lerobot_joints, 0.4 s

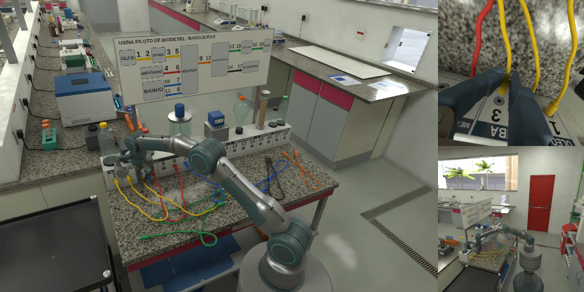R joints -37 53 55 -3 67 31, 628 440 56, 10 1 -99, -13 99 0, 15. Torso joints 97. Base. Camera -457 469 962, 78 -30 -55, -33 -94 4
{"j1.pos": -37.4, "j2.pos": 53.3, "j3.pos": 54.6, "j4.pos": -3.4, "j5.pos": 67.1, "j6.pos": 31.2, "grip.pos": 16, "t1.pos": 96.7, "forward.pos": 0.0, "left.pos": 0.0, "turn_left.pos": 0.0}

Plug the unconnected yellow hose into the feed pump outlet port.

{"j1.pos": -36.8, "j2.pos": 56.3, "j3.pos": 48.4, "j4.pos": -3.0, "j5.pos": 70.8, "j6.pos": 30.8, "grip.pos": 0, "t1.pos": 96.7, "forward.pos": 0.0, "left.pos": 0.1, "turn_left.pos": 0.0}
